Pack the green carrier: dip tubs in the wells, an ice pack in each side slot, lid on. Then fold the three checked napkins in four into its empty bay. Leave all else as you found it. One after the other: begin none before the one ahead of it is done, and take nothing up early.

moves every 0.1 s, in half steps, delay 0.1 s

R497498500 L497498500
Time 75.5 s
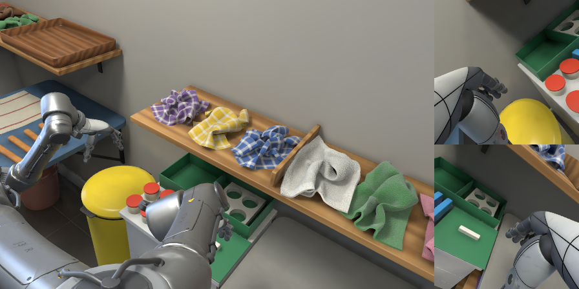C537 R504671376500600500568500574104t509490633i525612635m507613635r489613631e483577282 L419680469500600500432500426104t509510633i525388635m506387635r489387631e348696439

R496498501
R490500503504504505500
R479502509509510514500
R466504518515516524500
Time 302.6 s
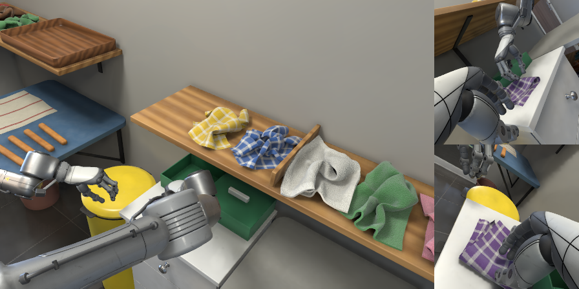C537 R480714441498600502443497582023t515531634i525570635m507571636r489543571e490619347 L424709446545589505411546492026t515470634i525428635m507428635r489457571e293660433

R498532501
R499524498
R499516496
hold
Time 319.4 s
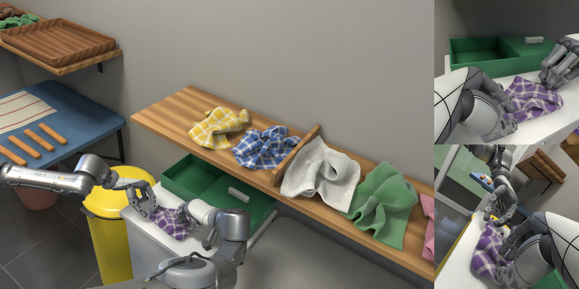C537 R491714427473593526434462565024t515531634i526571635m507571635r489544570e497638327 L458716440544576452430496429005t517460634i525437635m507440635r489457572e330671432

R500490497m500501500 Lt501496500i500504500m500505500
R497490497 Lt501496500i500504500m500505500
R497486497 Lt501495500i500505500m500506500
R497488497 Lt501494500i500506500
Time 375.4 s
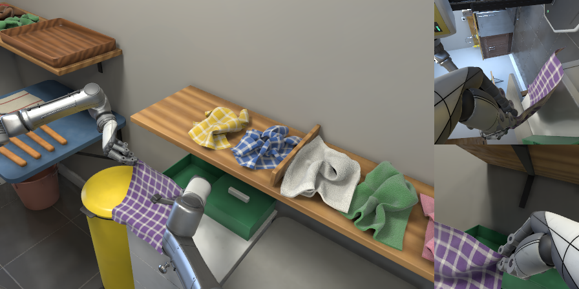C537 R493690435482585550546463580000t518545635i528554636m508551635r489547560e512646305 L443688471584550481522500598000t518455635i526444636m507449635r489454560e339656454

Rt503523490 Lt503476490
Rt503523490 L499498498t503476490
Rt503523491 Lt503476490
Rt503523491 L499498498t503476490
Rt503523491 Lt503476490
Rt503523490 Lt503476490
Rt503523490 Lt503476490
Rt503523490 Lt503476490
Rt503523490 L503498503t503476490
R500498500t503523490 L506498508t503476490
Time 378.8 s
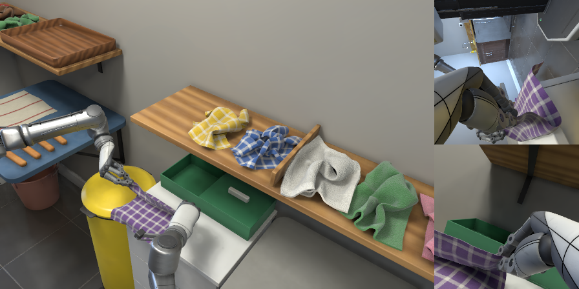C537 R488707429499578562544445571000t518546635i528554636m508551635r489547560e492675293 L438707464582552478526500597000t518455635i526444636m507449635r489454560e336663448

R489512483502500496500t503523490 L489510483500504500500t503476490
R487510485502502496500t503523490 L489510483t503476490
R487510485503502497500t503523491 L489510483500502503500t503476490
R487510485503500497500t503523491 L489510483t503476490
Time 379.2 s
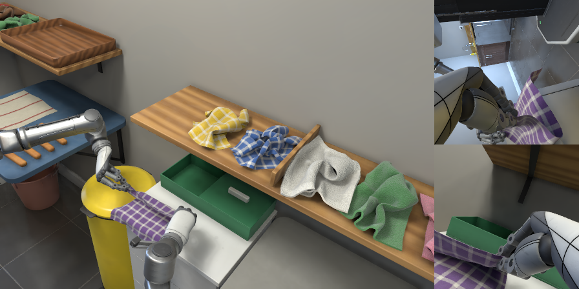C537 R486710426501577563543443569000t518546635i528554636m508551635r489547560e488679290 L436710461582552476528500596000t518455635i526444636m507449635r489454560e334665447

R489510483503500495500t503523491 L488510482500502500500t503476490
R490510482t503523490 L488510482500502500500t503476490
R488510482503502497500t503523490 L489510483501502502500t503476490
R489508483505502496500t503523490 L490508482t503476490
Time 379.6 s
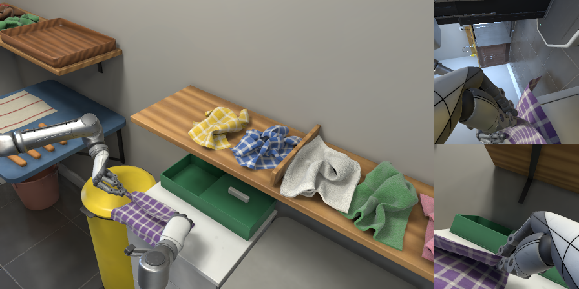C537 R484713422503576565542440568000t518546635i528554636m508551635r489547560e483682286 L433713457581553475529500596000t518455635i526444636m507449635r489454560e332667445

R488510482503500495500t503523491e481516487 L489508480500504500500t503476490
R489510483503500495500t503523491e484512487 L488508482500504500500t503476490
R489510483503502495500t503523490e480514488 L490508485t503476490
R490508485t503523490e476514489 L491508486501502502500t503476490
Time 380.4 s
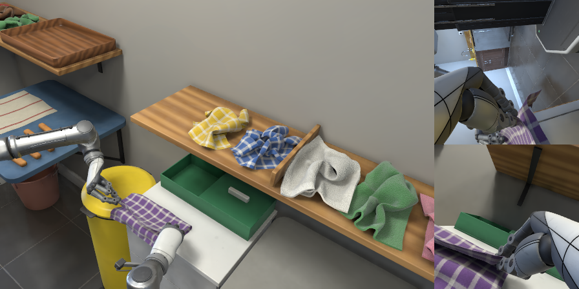C537 R480716417509573568540435565000t518545635i528554636m508551635r489547560e475687281 L429717451580554474531500595000t518455635i526444636m507449635r489454560e328669443

Rt503523490 L499498498t503476490
R500498497t503523490 Lt503476490
Rt503523490 Lt503476490
Rt503523490 Lt503476490
Rt503523491 Lt503476490
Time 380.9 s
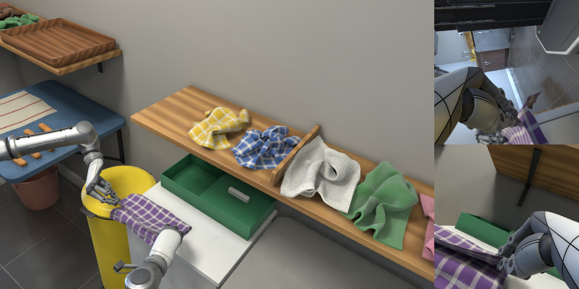C537 R480717417509573568539435565000t518545635i528553636m508551635r489547560e475688280 L429717451580554473532500595000t518455635i526444636m507449635r489454560e328669443

R503494503498500501500t503523491 L503494503500498500500t503476490
R506490508498500504500t503523490 L508490509500494500500t503476490
R513484515499500508500t503523490 L515480521500490500500t503476490
R516480523497498513500t503523490 L521474529500486497500t503476490
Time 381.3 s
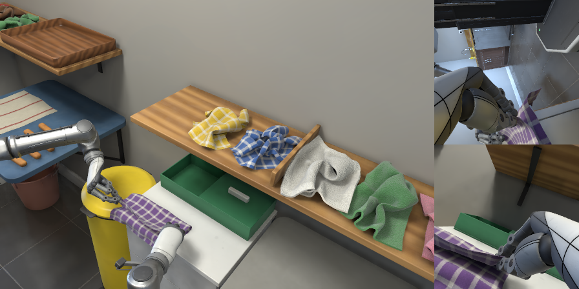C537 R481715419506573568541436565000t518545635i528553636m508551635r489547560e477686282 L431715454581554476528500596000t518455635i526444636m507449635r489454560e329668444

R519476526497498513500t503523490 L522470533500486497500t503476490e510486512
R519474526498498510500t503523491 L524470532500486497500t503476490
R519474526498498507500t503523491 L524468532t503476490
R520472528t503523490 L523470531500496500500t503476490
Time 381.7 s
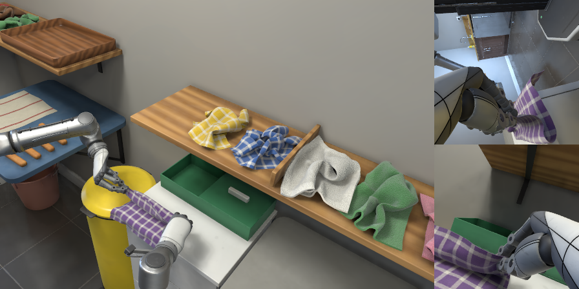C537 R486710425499575566545441567000t518545635i528554636m508551635r489547560e485681288 L437708463583553483520500598000t518455635i526444636m507449635r489454560e331666446

R520470528t503523490e531474534 L523468531t503476490
R520470528t503523490 L521468529500498500500t503476490
R522468526t503523490 L521468529t503476490
R523468528t503523490 L520468528t503476490
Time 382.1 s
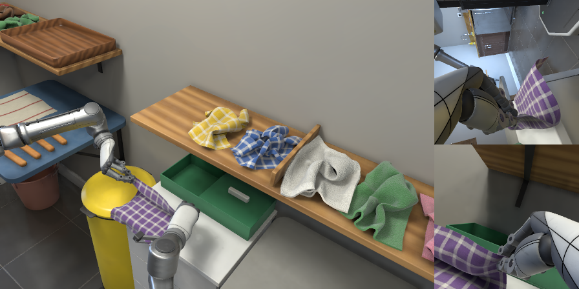C537 R490704432499575566545441567000t518545635i528553636m508550635r489547560e491676294 L441702469583553484519500598000t518455635i526444636m507449635r489454560e338661450

R521468529t503523490 L522470526t503476490
R521470529t503523490 L522472526t503476490
R521472529t503523490 L521474529t503476490
R523474531501502502500t503523490e515480534 L523476531t503476490
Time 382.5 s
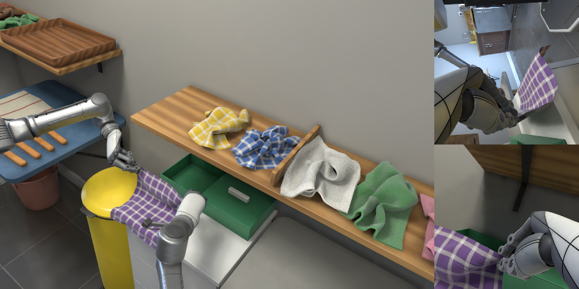C537 R495699438499575566545441567000t518545635i528553636m508550635r489547560e495672300 L446697475583553484519500598000t518455635i526444636m507449635r489454560e345657453

R521478529503502500500t503523491e508486535 L523478531t503476490
R520484528t503523491 L522482526t503476490
R518486522504502499500t503523490 L518486522t503476490
R514488517504502499500t503523490 L512488518t503476490
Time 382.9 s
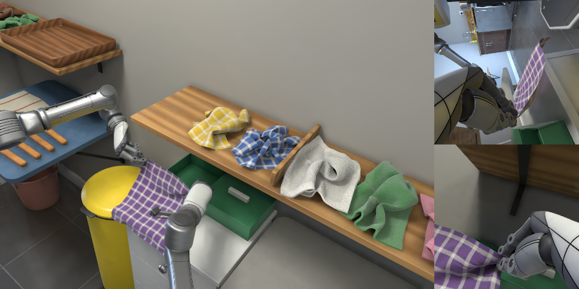C537 R499695444500574567546440566000t518545635i528554636m508550635r489547560e496670306 L450694481583553484519500598000t518455635i526444636m507449635r489454560e354652455

R506492511t503523490 L508492509t503476490
R505494506502500499500t503523490 L505494503t503476490
Rt503523490 Lt503476490
Rt503523490 L499496498t503476490
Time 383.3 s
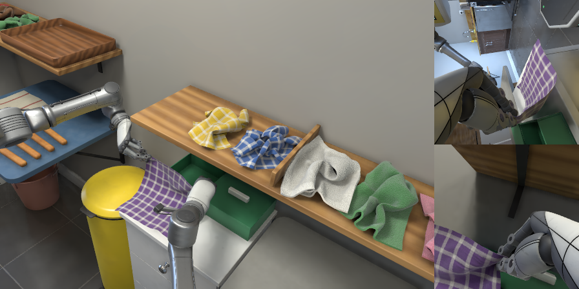C537 R501694446500573568545439565000t518545635i528553636m508550635r489547560e495670308 L452693483583553484519500598000t518455635i526444636m507449635r489454560e357650455

Rt503523490 Lt503476490
Rt503523490 L499496498t503476490
Rt503523490 Lt503476490
Rt503523490 Lt503476490
Rt503523490 Lt503476490
Rt503523490 Lt503476490
Rt503523490 Lt503476490
R499500498t503523490 L498500494t503476490
R499504498t503523490 L495504491t503476490
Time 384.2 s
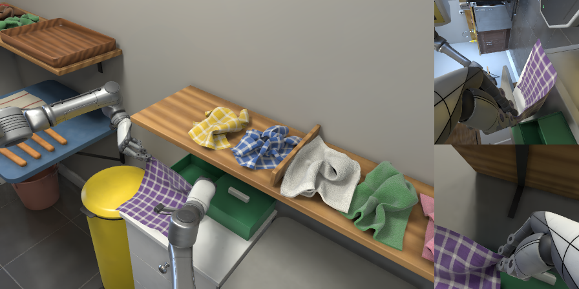C537 R500695446500573568546439565000t518545635i527553635m508550635r489547560e495671308 L452693483583553484519500598000t518455635i526444636m507449635r489454560e356650455

R500510497t503523491 L491510486t503476490
R499514496t503523491 L488516482t503476490
R498518494t503523490 L485520479t503476490
R496522493t503523490 L485520476t503476490
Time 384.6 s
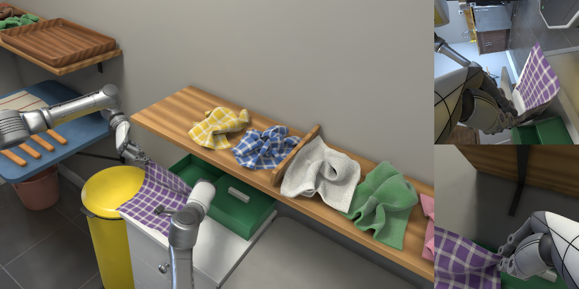C537 R500697446500573568545439565000t518545635i528553636m508550635r489547560e492673307 L450696481583553484519500598000t518455635i526444636m507449635r489454560e353653454

R495520491t503523490 L485522476t503476490e485512497
R493518488502500499500t503523490 L487520477500502500500t503476490e489510496
R492516484502500496500t503523490 L485518479500506500500t503476490
R488516482501500494500t503523490 L487516477500506500500t503476490
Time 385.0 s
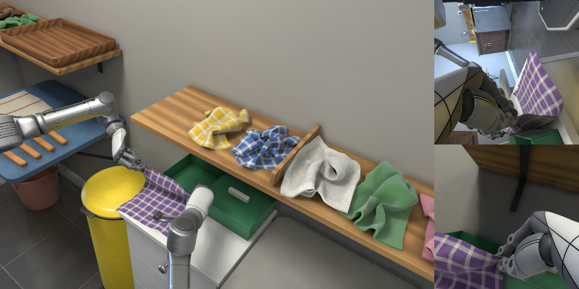C537 R499702444501573569545439565000t518545635i527553635m508550635r489547560e488678305 L447701476583553483520500598000t518455635i525444636m507449635r489454560e348657453

R486516480t503523490e488512489 L487518477500506500500t503476490
R486514480500502497500t503523490 L488518479t503476490
R488516479t503523490 L488518479500504500500t503476490
R486516480500500497500t503523490 L485518479500504500500t503476490
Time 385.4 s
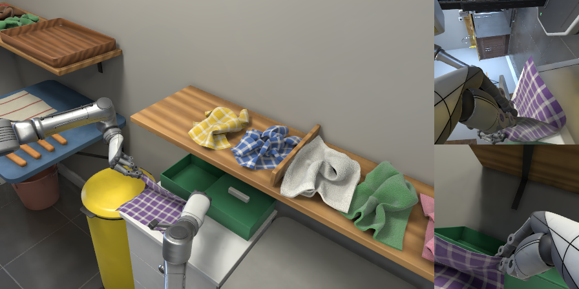C537 R497706439504573568544437564000t518545635i527553635m508550635r489547560e485681302 L444705471582553480523500597000t518455635i525444636m507449635r489454560e346659451

R488516482t503523490 L485516479500504500500t503476490
R488516482500500497500t503523490 L487516477t503476490
R488516479500500497500t503523490 L487516477500504500500t503476490
R488516479500500497500t503523490 L487516477t503476490
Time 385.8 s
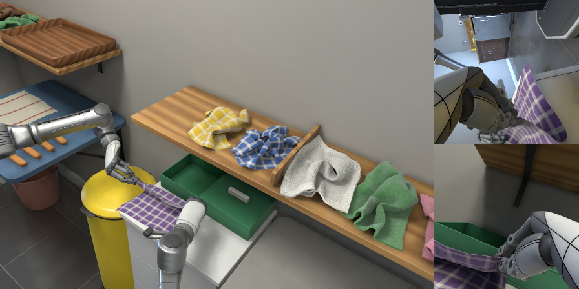C537 R494709436505573568543437565000t518545635i527553635m508550635r489547560e481684298 L442709468582553479525500597000t518455635i525444636m507449635r489454560e343662449

R488514479500500497500t503523490 L485514476500504500500t503476490
R488512479500500497500t503523490 L485514476500504500500t503476490
R487512477500500497500t503523490 L485512476t503476490
R485512479500500497500t503523490e490508485 L484514477500504500500t503476490
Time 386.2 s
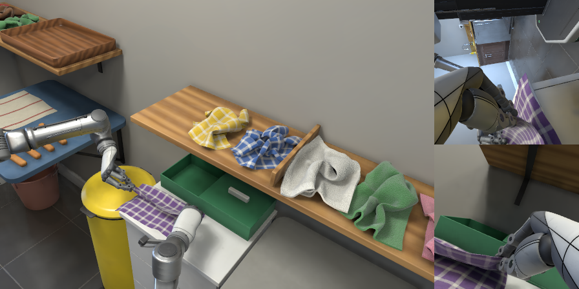C537 R492713432506573568541436565000t518545635i527553635m508550635r489547560e477687294 L439712463581553476528500596000t518455635i525444636m507449635r489454560e340665447

R484510477500500497500t503523490e492506484 L484512477t503476490
R487508477500500497500t503523490e487506485 L485510476500504500500t503476490
R487508477t503523490e485508484 L487508475500504500500t503476490
R486506480500500497500t503523490e487508487 L487506477500504500500t503476490
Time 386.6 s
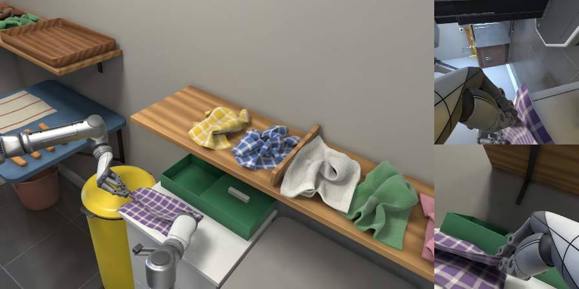C537 R489715428508573568540435565000t518545635i527553635m508550635r489547560e474688290 L435715458581553474530500595000t518455635i525444636m507449635r489454560e336667445

R489504483t503523490e490508490 L489506480t503476490
R491502486t503523490e491504492 L490504485500502500500t503476490
R495500491t503523490e495502497 L494500489t503476490
R498500494t503523490e497502500 L496498493t503476490
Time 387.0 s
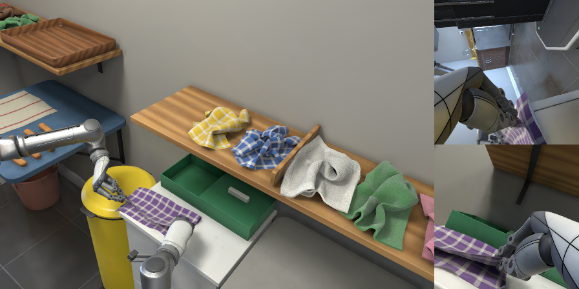C537 R487716424509573568539435565000t518545635i527553635m508550635r489547560e473689287 L433716455580553473532500595000t518455635i525444636m507449635r489454560e334668444

R499500496499500498500t503523490e498502501 Lt503476490
Rt503523490e500500503 Lt503476490
R499498498t503523490 Lt503476490
Rt503523490 Lt503476490
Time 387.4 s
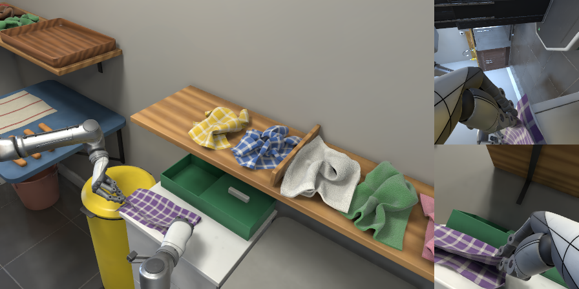C537 R487717424509573568539435565000t518545635i527553635m508550635r489547560e472690287 L433717454580553473532500595000t518455635i525444636m507449635r489454560e333668444

Rt503523491m498491495 Lt503476490
Rt501515494i496495498m499497497r500498503 L499500498t501485494i498506497m499503497r500501502
Rt499499498i499506500m499509500r500499505 Lt499502498i500494499m500490499r500501506
Rt498488500i499511500m500517502r500496508 Lt498513499i500487499m500482500r500502510
Rt497485500i500516500m500519501r500497508 Lt497517500i500486500m500481501r500502509
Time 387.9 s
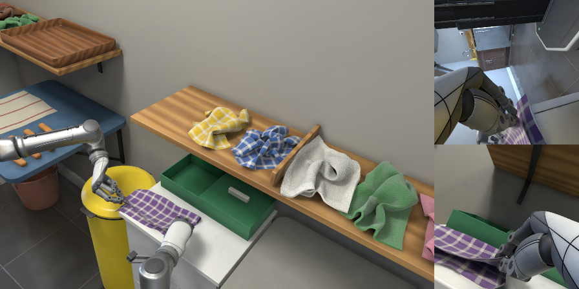C537 R487717424509573568539435565000t517543633i526559636m507559635r489545565e472690287 L433717454580553473532500595002t517458634i525438635m507439634r489455566e333668444

Rt498486501i499512500m499514501r500499506 Li500490500
Rt499495500i499506500m499505500 Lt499505500i500497500m500497500
Ri500500499m499500500
Rt500501500i500499500m500498500 Lm500501500
hold
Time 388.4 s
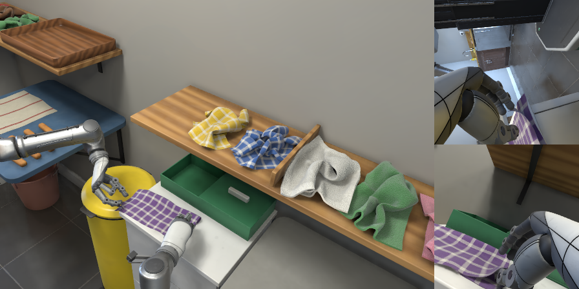C537 R487717424509573568539435565022t515531634i525570636m506569635r489544571e472690287 L433717454580553473532500595024t515470634i525429635m507429635r489457572e333668444

hold
L500500497
L499500498
R502498496 L494498502
R505496493 L486494509
R508496491 L476490517
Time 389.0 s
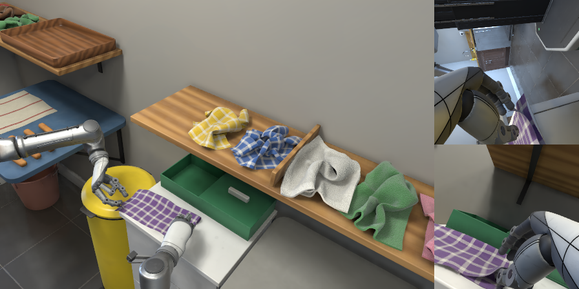C537 R487717424509573568539435565022t515531634i525570636m506569635r489544571e473689287 L432717455580553473532500595024t515470634i525429635m507429635r489457572e333668444

R511496486 L469488525498498504500e489482514
R518496480 L474488522495494512500
R525492477 L485488513491492518500
R528486477500500503500 L491488508488490520500
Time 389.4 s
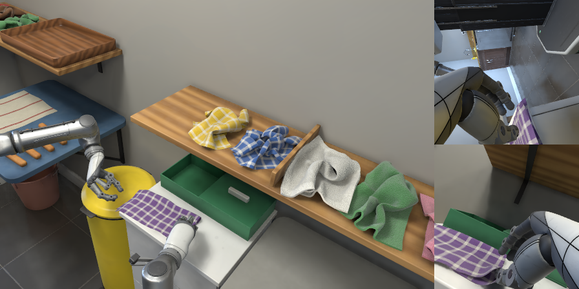C537 R490716421509573568539435565022t515531634i525570636m506569635r489544571e474689284 L427715460578557474529505596024t515470634i525429635m507429635r489457572e330665447

R529480482498500504500e544470487 L492488509489490522500
R528472487495498507500 L492488509489490522500
R525466493494496508500 L490488510488488520500
R523462497492496509500 L489490509488488520500
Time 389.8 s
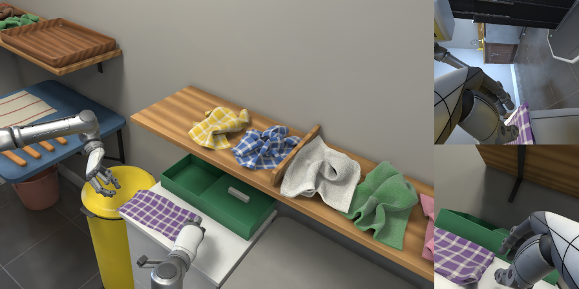C537 R496712418506575566541438567022t515531634i525570636m506569635r489544571e486680281 L425713462570566474520517597024t515470634i525429635m507429635r489457572e331662449

R522460498492498509500 L491488508488488520500
R518462500492498509500 L491490505487488516500
R515466503492496509500 L493494504486484511500
R512468505492494509500 L493498501485482504500
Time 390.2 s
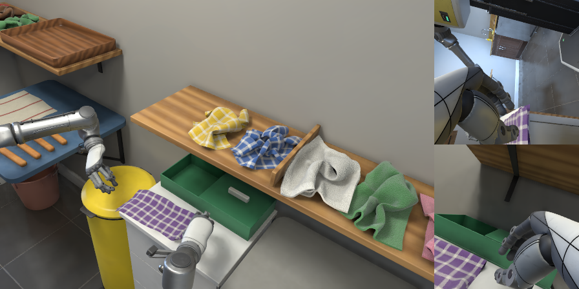C537 R500704418499578562543445571022t515531634i525570636m506569635r489544571e499668282 L423712464564573474508528596024t515470634i525429635m507429635r489457572e330661450

R512470505490494510500 L493498501485480497500
R511470507490494510500 L493498501485478494500
R512470508490494510500 L493500501485478494500
R510470510492494509500 L494498499485478494500
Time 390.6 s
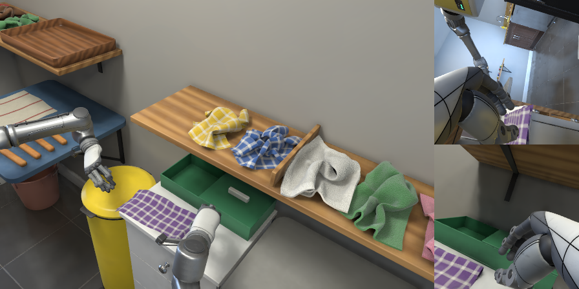C537 R503699419490582557544453576022t515531634i525570636m506569635r489544571e508655286 L422712464568569476494538592024t515470634i525429635m507429635r489457572e325664447

R509468511492492509500 L494498499486478496500e477512488
R510468510492492512500 L494498499486478496500
R510470510492494512500 L494500499485478494500
R509472511492494509500 L494500499485478494500
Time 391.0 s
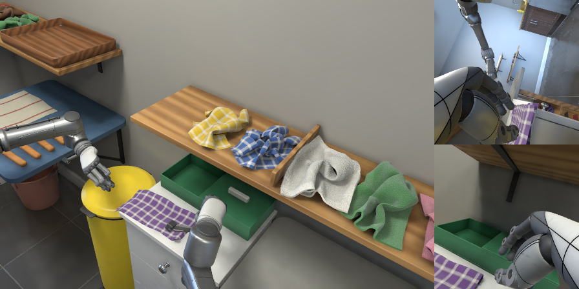C537 R505693421481584551544461581022t515531634i525570636m506569635r489544571e515642290 L421712465574565480481548586024t515470634i525429635m507429635r489457572e319667443

R508474509494494508500 L493500498485480494500
R508476506494496508500 L493498498485480494500
R505482503494496505500 L496498498485478494500
R504486502497498503500 L496500498486478496500
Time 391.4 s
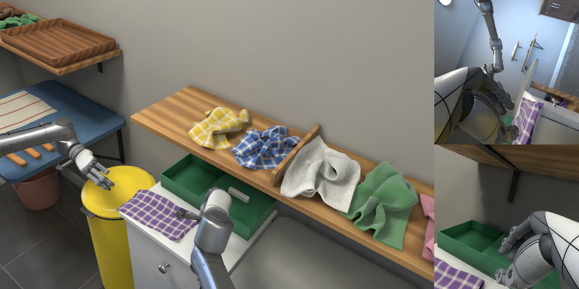C537 R506687424473585545542468585022t515531634i525570636m506569635r489544571e519632294 L420712465579559485469559574024t515470634i525429635m507429635r489457572e314671438

R503492500498498501500 L495500497486478496500
L495498497485478494500e478514476
R500496500500500500500 L495498497485478494500
R499498498 L494500499485478494500
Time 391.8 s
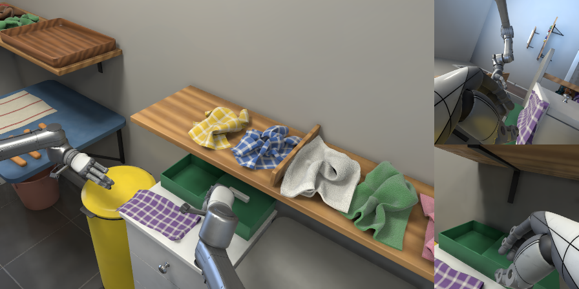C537 R507687424472585545542469585022t515531634i525570636m506569635r489544571e519630295 L420712465582556491461567563024t515470634i525429635m507429635r489457572e308674433

L494500499485478494500
L496498498486478496500
L496498498486478496500
L496500498485478494500
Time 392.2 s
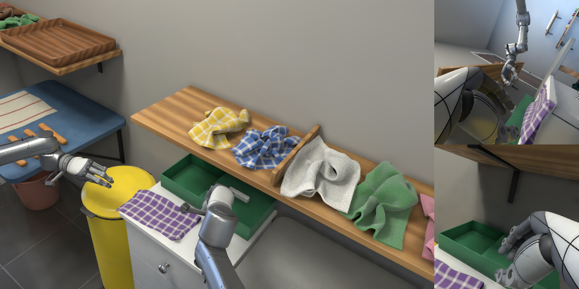C537 R507687424472585545542469585022t515531634i525570636m506569635r489544571e519630295 L419712466585553499454574548024t515470634i525429635m507429635r489457572e304677426

L496500498485480494500
L496498498488482495500
L496498495489484496500
L497498497493488498500e491506486
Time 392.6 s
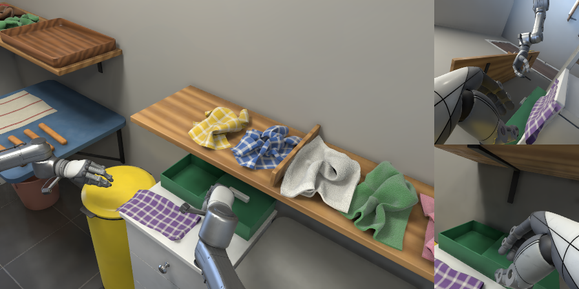C537 R507687424472585545542469585022t515531634i525570636m506569635r489544571e519630295 L418712466586550505451580534024t515470634i525429635m507429635r489457572e301681420

L499498498496492498500
hold
hold
L499498498
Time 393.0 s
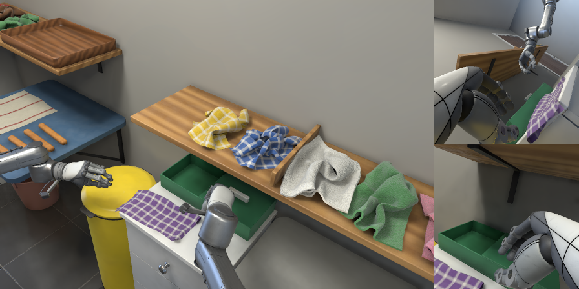C537 R507687424473585545542469585022t515531634i525570636m506569635r489544571e519630295 L418712466586550508450582529024t515470634i525429635m507429635r489457572e300681419

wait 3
L502502496499498498500t499504500i500495500m500495500
L506506495498498494500t499507500i500492500m500492500
L512512493494496487500t498510500i500490500m500490500
L516518492493496482500t498510500i500491500m500491500
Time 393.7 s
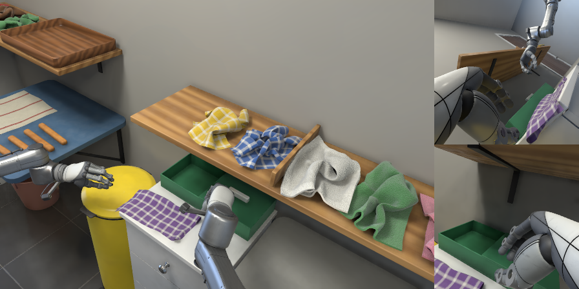C537 R507687424473585545542469585022t515531634i525570636m506569635r489544571e519630295 L420714465589544508455586525042t514478634i525420635m507420635r489457572e303684416

L520522489492494481500t499506500
L522522489492494481500i500497500e565540460
L520522489491496479500t500501500
L520522489492496478500
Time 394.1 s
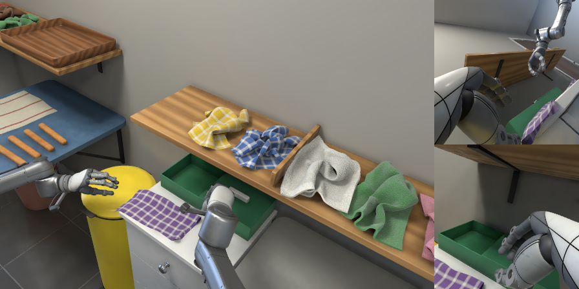C537 R507687424473585545542469585022t515531634i525570636m506569635r489544571e519630295 L424718464594533509466592519051t513483634i525416635m507416635r489457572e315692408

L521520491494494479500
L521520491492494481500
L521516491492496484500e561516483
L522514489494496487500e559512483
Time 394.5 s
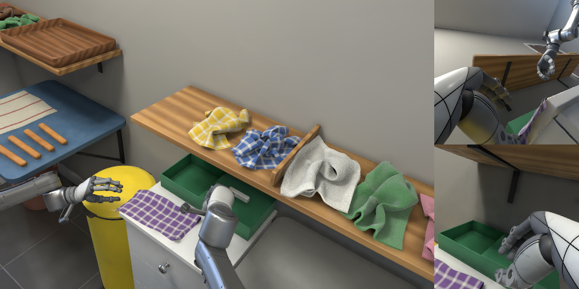C537 R507687424473585545542469585022t515531634i525570636m506569635r489544571e519630295 L429722462598519511480597512051t513483634i525416635m507416635r489457572e327696404

L527510488
L531506487
L530504489500500500500
L525502490
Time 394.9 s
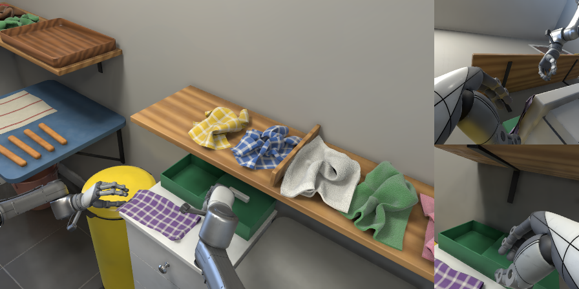C537 R507687424473585545542469585022t515531634i525570636m506569635r489544571e519630295 L436724459598516512482598511051t513483634i525416635m507416635r489457572e334697402

L519500492
L515498493
L512498496
L506498498
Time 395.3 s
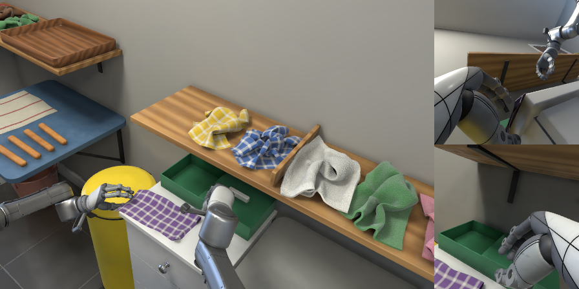C537 R507687424472585545542469585022t515531634i525570636m506569635r489544571e519630295 L439724458598516512482598511051t513483634i525416635m507416635r489457572e337697402

L502500499
hold
L499498498
hold
Lt500498500i500501500m500501500
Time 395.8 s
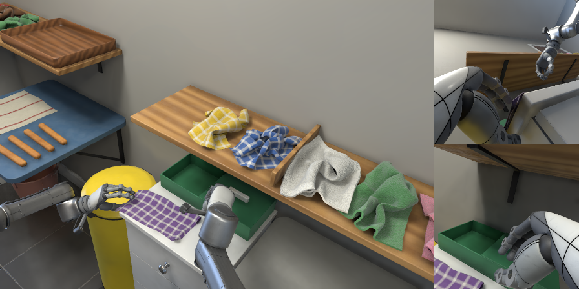C537 R507687424472585545542469585022t515531634i525570636m506569635r489544571e519630295 L439724458598517512482598511051t513483634i525416635m507416635r489457572e337697402

L497498500t501495500i500505500m500505500
Lt501495500
Lt501495500i500505500m500504500
Lt501496500i500504500m500504500
Lt501496500i500504500m500504500
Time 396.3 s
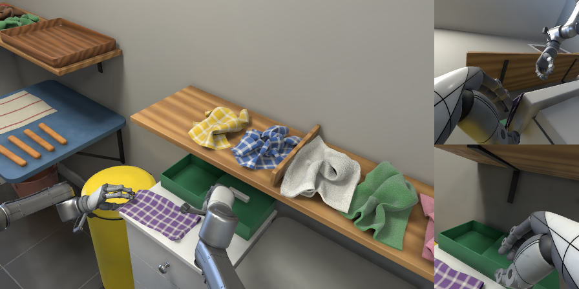C537 R507687424472585545542469585022t515531634i525570636m506569635r489544571e519630295 L439724458598517512482598511040t514477634i525422635m507421635r489457572e337697402

Lt501496500i500504500m500504500
Lt501496500i500504500m500504500
Lt501496500i500504500m500504500
Lt501496500i500504500m500504500
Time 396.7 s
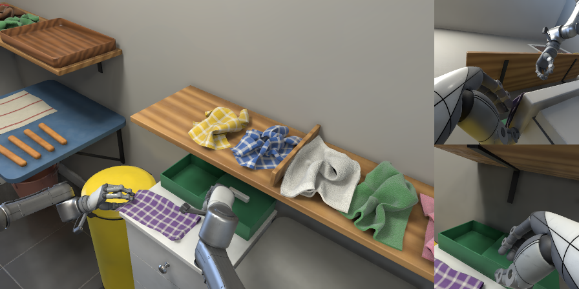C537 R507687424472585545542469585022t515531634i525570636m506569635r489544571e519630295 L439724458598517512482598511029t515472634i525427635m507426635r489457572e337697402

Lt501496500i500504500m500504500
Lt501496500i500504500m500504500
Lt501496500i500504500m500504500
Lt500501500i500504500m500504500
